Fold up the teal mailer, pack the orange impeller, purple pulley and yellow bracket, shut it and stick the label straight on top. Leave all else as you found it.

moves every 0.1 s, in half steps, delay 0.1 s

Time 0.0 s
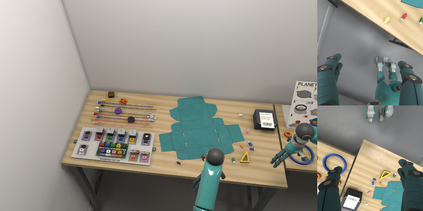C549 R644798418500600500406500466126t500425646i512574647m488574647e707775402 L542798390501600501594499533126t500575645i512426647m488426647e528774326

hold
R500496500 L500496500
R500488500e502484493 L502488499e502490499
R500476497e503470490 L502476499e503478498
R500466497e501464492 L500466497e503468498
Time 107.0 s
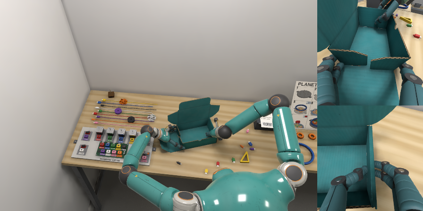C549 R567840489491582556597496522007t500488643i512513645m488512644e628742459 L514841482577560519526498403126t500575645i512420644m488429648e449794400

Rt500519490i500482492m500485494
R503510500500502493500
R503510500500502490500t500520489i500481491m500484493e474500499
R503510500500500490500t500522489i500479491m500483493e474498499
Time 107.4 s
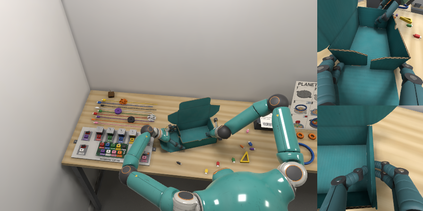C549 R567840489494582556597492521006t500489643i512513644m488512644e625741459 L514841482577560519526498403126t500575645i512420644m488430648e450794400

R503510500500500490500
R502510499500500493500
Rt500521489i500478490m500483493
Lt500492503i500509504
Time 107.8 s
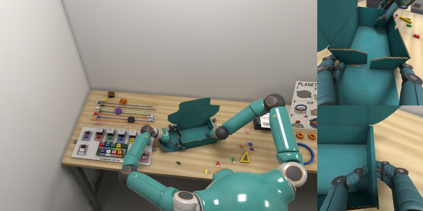C549 R567840489498582557597488521005t500490643i512513645m488512644e623741459 L514841482577560519526498403126t500575645i512420643m488431648e449794400

hold
R503510500
hold
R503510500499500498500 Lt500496502i500504502m500503501
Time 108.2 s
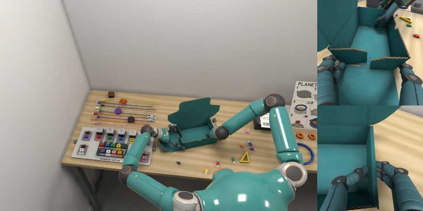C549 R567840489498582557597488521005t500490643i512513645m488511644e623741459 L514841482577560519526498403126t500575646i512420644m488432649e449794400

R503510500499500496500 L501502502t500501500i500500499m500499500
R500512500 L500502503t500502499i500498499m500498499
R500512500498500494500 Lt500503498i500497498m500497498
R500512500500500493500i500477489 L505496504500500500500t500504498i500496498m500495498
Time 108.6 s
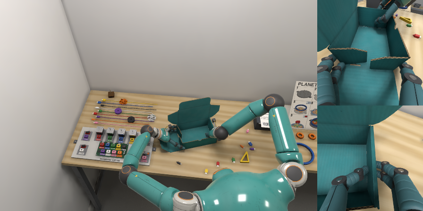C549 R567840489499582558597486521005t500490643i512513645m488511644e622741459 L514841482578560519525498403126t500577645i512418642m488431648e450794400

L510490507t500509494i500493494m500486493
R500512500499500496500 L501480504501500502500i500495496m500484491
L479474496502500503500m500483490e486474491
L467472483505500506500i500500499m500490494
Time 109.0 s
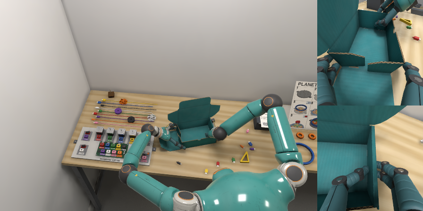C549 R567840489502581559596483521004t500490642i512513645m488510644e619741459 L514838483577561520526498403126t500584640i512412638m488418642e449793400

L465472471506496508500i500503502m500498499
L474474462507494510500m500502502
L483474460507494510500t500499501i500499500m500501501
L493476470506494508500t500491506i500507505m500509506
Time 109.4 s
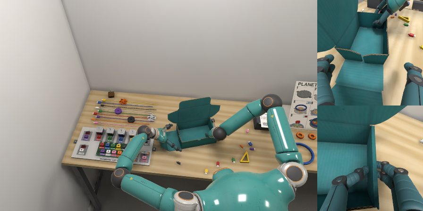C549 R567840489502581559596483520004t500490642i512513645m488510644e619741459 L507831475571565526530506405126t500586639i512414639m488413639e440784390

L502478486t500489506i500512507m500514507
Ri500476488 L510476497500498500500t500489505i500513507
L514472499500498500500t500491503i500513505m500513504
L517470500500496500500i500511502m500510502
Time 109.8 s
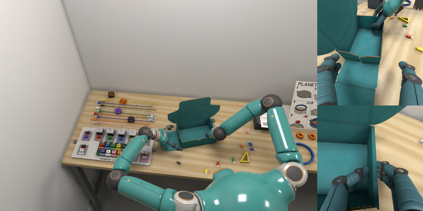C549 R567840489502581559596483520004t500490642i512512645m488510644e619741459 L509826473570566529532508406126t500574645i512426646m488427646e439780388

L520470500498494497500i500512501m500514501
L522472503495490494500t500497500i500512500m500512500
L525476506492488493500t500494500i500511500m500511500
L524482509488488491500t500490500i500511500m500511500
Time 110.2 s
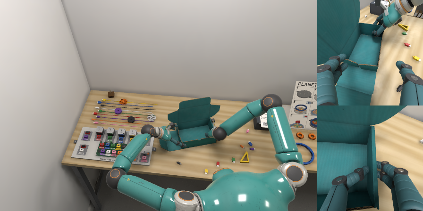C549 R567840489502581559596483520004t500490642i512512645m488510644e619741459 L513820473570564531538504407112t500570646i512439647m488441647e439778388

L526486511487486490500t500490500i500511500m500511500
L524492512487484490500t500491500i500511500m500511500
L524492512487486490500t500492500i500511500m500511500e505490514
L523494510487486490500t500492500i500511500m500512500
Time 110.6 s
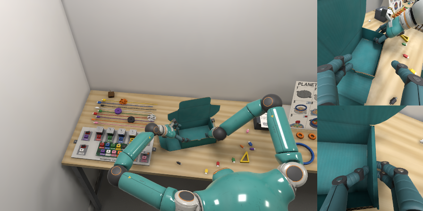C549 R567840489502581559596482520004t500491642i512512645m488510644e619741459 L519817475571562533548491413086t500557646i512454647m488454647e440776392

Rt500519490i500476487m500485493 L521494512487486490500t500491500i500511500m500512500
L521494512487486490500t500490500i500512500m500512500
L521494512487486490500t500490500i500512500m500512500
R499510498 L523496510487486490500t500490500i500512500m500512500
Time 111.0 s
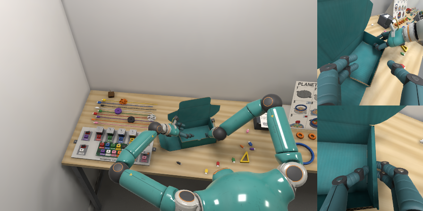C549 R567840489502581559596482520003t500491642i512512644m488510644e619741459 L524815478572559535556479420062t500546646i512467647m488468647e442775395

L523498510487486490500t500491500i500513500m500513500
L524496512487488490500t500489500i500513500m500513500
L525496513489488488500t500488500i500512500m500506500
R499510498497498500500 L526502515489486488500t500487499i500506499m500506499
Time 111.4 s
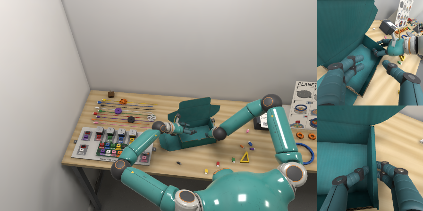C549 R567840489502581559596482520003t500491642i512512644m488510644e619741459 L529814480573557537561468427039t500536646i512479647m488481647e443775397

L528504517488486487500t500487499i500504499
L529506518490488487500t500487500m500503500
L532510519492490489500t500497499i500504499m500503499
L532510519493492488500t500488495i500511496m500511496
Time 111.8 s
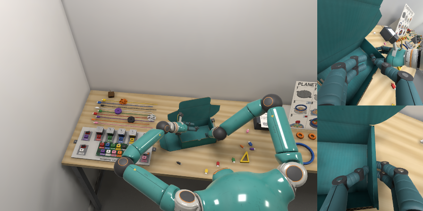C549 R567840489502581558596483521003t500491642i512512644m488510644e619741459 L536816484575553540564456437018t500520646i512485646m488485646e447777402

L529512518495494486500t500497499i500501500m500501500
L527514519495494486500t500486496i500506498m500508498
L529514518494494489500t500502502i500495502m500495502
L529514518494494489500t500498500i500502500m500502500
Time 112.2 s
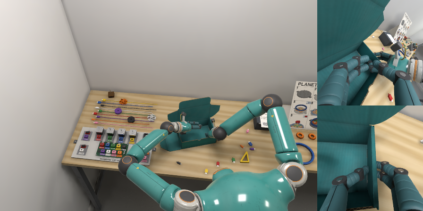C549 R567840489502581558596483521003t500491642i512512644m488510644e619741459 L543818488578547541562447442003t500511643i512490645m488491645e451782406

L529514518496494488500t500505503i500495502m500495502
L526512518497494490500m500496501
L522510516496494491500
L518510514495494494500
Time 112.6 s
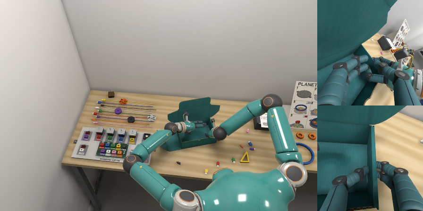C549 R567840489502581558596483521003t500491642i512512644m488510644e619741459 L549820492580542543560441447012t500516645i512486646m488486646e455786410

L516508511498496494500
L510504507499498496500
hold
hold
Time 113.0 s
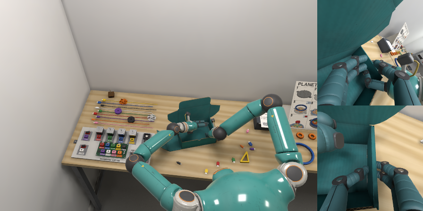C549 R567840489502581558596483521003t500491642i512512644m488510644e619741459 L551822493580541544559438449013t500516646i512486646m488485646e457788411

L500504500
L508512504500502497500
L519520508501504494500
L523524510501504494500
L526524511501502494500
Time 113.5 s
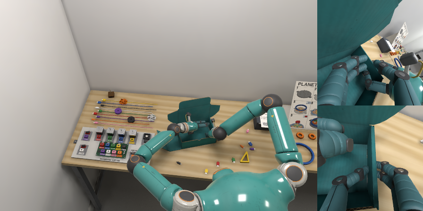C549 R567840489502581558596483521003t500491642i512512644m488510644e619741459 L554824494582538542557437447013t500516646i512486646m488485646e461794412

L526522508501502494500
Ri500475486m500486494 L525518506501502492500
L519510506502500489500
L514508505502498489500
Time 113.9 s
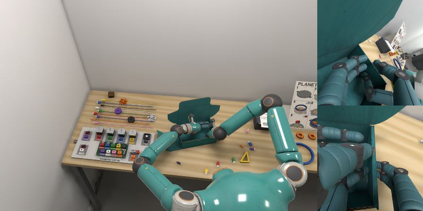C549 R567840489502581558596483521003t500491642i512512644m488510644e619741459 L559828495584534541553435446013t500516646i512486646m488485646e465800413

L508504504503500490500
L504504502502500493500
L501506502
R499512498 L500510500
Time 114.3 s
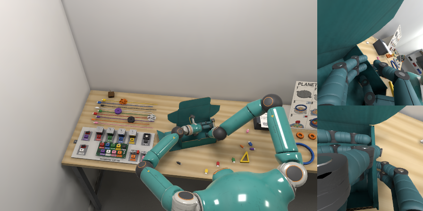C549 R567840489502581558596483521003t500491642i512512644m488510644e619741459 L562829496586528542549432445013t500516646i512486646m488485646e468807411

L500512500
R499514498t500518491 L498510501
L498506501
hold
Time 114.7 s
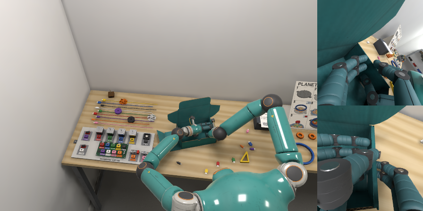C549 R567840489502581559596483521003t500491642i512512644m488510644e619741459 L562831496586528542549432445013t500516646i512486646m488485646e468808411

hold
hold
Lt500499500
L500502503
L498502504
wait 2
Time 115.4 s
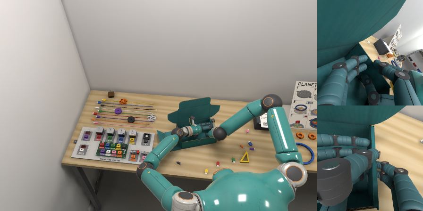C549 R567840489502581559596483521003t500491642i512512644m488510644e619741459 L561831496586528542549432445014t500516646i512486646m488485646e468808411

L500500503
Lt500498499
L500504503
L498510501
L498512501
hold
Lt500496499
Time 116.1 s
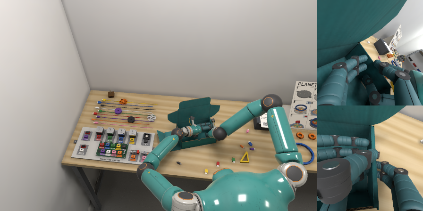C549 R567840489502581559596483521003t500491643i512512644m488510644e619741459 L561832496586527542548432445015t500518646i512486646m488485646e469809411

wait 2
L498510501t500495499
Rt500514494i500480490m500490496 L498512501
R499510498t500505498i500493497m500496499 Lt500494498
R498508501t500499500i500501500m500501500 L500512500t500493498
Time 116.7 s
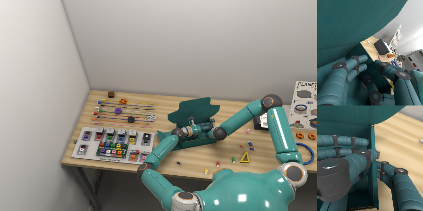C549 R567840489502581559596483521004t500490643i512512644m488510644e619741459 L561832496587527542548432445016t500518646i512486646m488485646e469809410

R498504501t500498500i500502500m500502500
R499498498498500504500t500496500i500502500m500503500 Lt500492498
R506486485498502524500t500496500i500503500m500503500
R513470470497504542500t500497500
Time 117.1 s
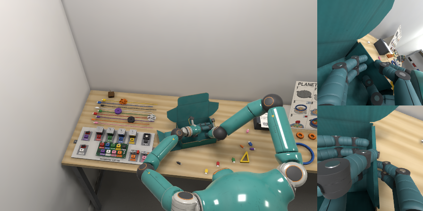C549 R567839488496582558597490521012t500486643i512516645m488514645e624740459 L561832496587527542548432445015t500518646i512486646m488486646e469809410

R517450460494504545500t500493501i500504501m500505501 Lt500491497
R517436460490500540500t500491502i500506501m500507501e607472472
R521440472489482526500t500484502i500514502m500516502
R528456487494460512500t500479501i500521501m500522501
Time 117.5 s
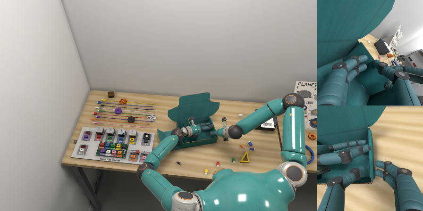C549 R570826480471580552595519524029t500476645i512522646m488522646e647735453 L561832496586527542548432445013t500515646i512486646m488485646e469809410

R531476501501448502500t500474501i500526501m500527501
R530488510506444495500t500472500i500529500m500528500e568496464
R529496515508444491500t500471500i500528500m500528500e554498469 Lm500501501
R529498515508444491500t500472499i500525500m500529499e542494473
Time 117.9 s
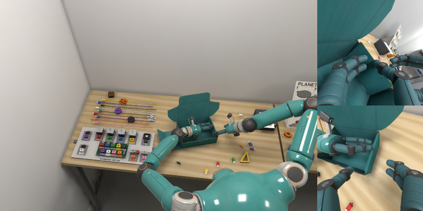C549 R577822481454579540578515560092t500445646i512554647m488554647e664734445 L561832496586527542548432445013t500515646i512486646m488485646e469809410

R524498515511448494500t500473495i500526495m500529494e530494480
R520504513510454497500t500475491i500529488m500528488e514492485 Le500496503
R518506511512458499500t500474484i500531483m500528484e496478488 Lm500501500
R514506509513466500500t500480486i500525485m500523486e498488494 Lt500494498
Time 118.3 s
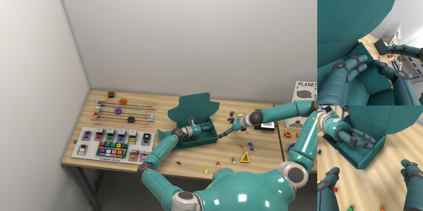C549 R581822483443577528553508585126t500413638i512587638m488588638e667731441 L561832496586527542548432445013t500516646i512486646m488486647e469808411

R509506508512472503500t500485487m500515490e518516497
R509510506511472504500e539548498 Lt500494497
R509512506511472502500e549564498
R512508509515468504500e550572493 Le498504501
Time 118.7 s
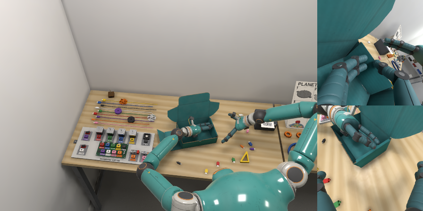C549 R583823485437574524535500594126t500398626i512602629m488602629e674739440 L561833496586527542548432445013t500516645i512486646m488486647e468808411

R513510510516462505500 Lm500500499
R514510512518458507500
R516514511520456510500
R514512512523454510500
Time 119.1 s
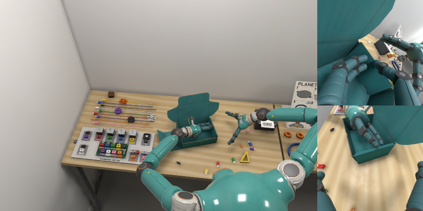C549 R587825487428568513506487599126t500398625i512602629m488603628e682754439 L561832496586527542548432445013t500516645i512486646m488485646e468809411

R509508508515468506500 Lt500496499
Li500503499m500503499
R498500501503498500500 Lt500492497i500506498m500506498
Lt500489496i500508497m500507498
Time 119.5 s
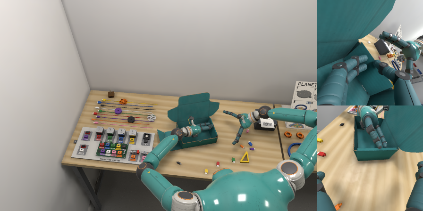C549 R588826488425566508493480598126t500398625i512602629m488603628e683759439 L561833496586527542548432445013t500516645i512487646m488486646e468809411

Lt500490496
Li500503499
hold
hold
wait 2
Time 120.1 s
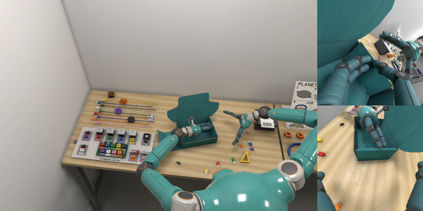C549 R588826488425566508493480598126t500398625i512602629m488603628e683758439 L561832496586527542548432445006t500515645i512493644m488491644e468809411

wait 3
R488518517492498499500t500503503i500496502m500496503e484530519
R474536532483496500500t500502502i500499501m500498502e468558537 Lt500494498i500498501m500499501
R462544536480494503500t500505504i500496502m500496503e455570544 Lt500496499i500497501m500498501
R453540531479492506500t500505505i500495503m500495503e451574542 Lt500498499i500496501m500497501
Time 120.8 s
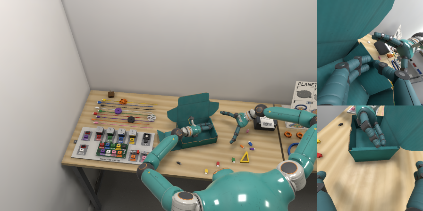C549 R583832493425566499490490599126t500400628i512600630m488600630e677769445 L561832496586527542548432445007t500515645i512492644m488491644e469808410

R443532518482494506500t500505504i500496502m500496502e449574536 Lt500498499i500496501m500496501
R439526509485496506500t500504504i500495503m500496502 Lt500499499
R442516503490498507500t500501501i500499501m500499501 Lt500497499
R452514496494498505500t500503502i500498501m500498501 Lt500494498i500501500m500499501
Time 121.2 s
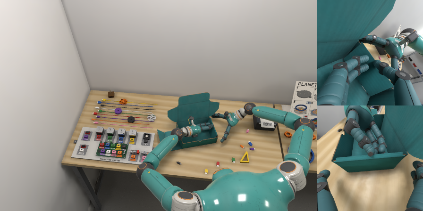C549 R570838495422561488486501599126t500405632i512594634m488595633e666781452 L561833497586527542548432445011t500517645i512489645m488490644e468808411

R472508496t500504503i500497501m500497501 Lt500490497i500504499m500502500
R490502500t500512509i500489507m500489507 Lt500488496i500506498m500504499
Rt500511508i500489508m500488508
R500502500t500512508i500488509m500488509 Lt500492497i500501500m500502500
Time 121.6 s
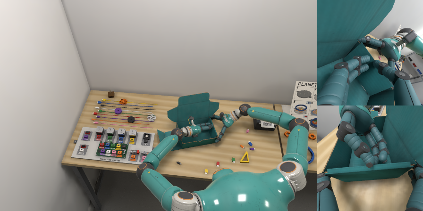C549 R566839495421560487486502599126t500412638i512588638m488587638e664783453 L561832496586527542548432445006t500515645i512493644m488491644e468808411

Rt500498498i500501499m500488507 Lt500495498i500498501m500499501
Rm500488506 Lt500497499i500496502m500497501
R496504501t500505502i500491504m500498500 Lt500498499i500496501
Rt500515508i500487507m500496501 Lt500499499i500496501m500495501
